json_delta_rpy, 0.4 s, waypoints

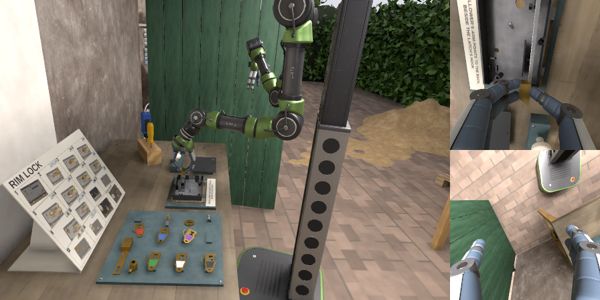R 304 -490 328, 0 0 -100, 14 99 0, 126, tips 0 -75 146, 12 74 147, -12 74 147. L 452 220 66, -3 -1 -100, 95 30 -4, 12, tips 0 14 144, 12 -15 146, -12 -14 146. Base. Camera 9 1281 616, 23 -90 -37, -96 -27 6

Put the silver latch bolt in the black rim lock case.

{"right": {"position": {"x": 0.2, "y": 0.0, "z": 0.0}, "index": {"index_x": 0.0, "index_y": -0.1, "index_z": 0.0}, "middle": {"middle_x": 0.0, "middle_y": -0.1, "middle_z": 0.0}}, "left": {"position": {"x": 0.7, "y": 2.4, "z": -1.1}, "rotation": {"roll": 0.0, "pitch": -0.3, "yaw": -0.8}, "grip": 0.00, "thumb": {"thumb_x": 0.0, "thumb_y": -23.7, "thumb_z": -12.5}, "index": {"index_x": 0.0, "index_y": 19.3, "index_z": -8.4}, "middle": {"middle_x": 0.0, "middle_y": 19.4, "middle_z": -8.2}}, "base": {"forward": -0.1, "left": 0.2, "turn_left": 0.0}}
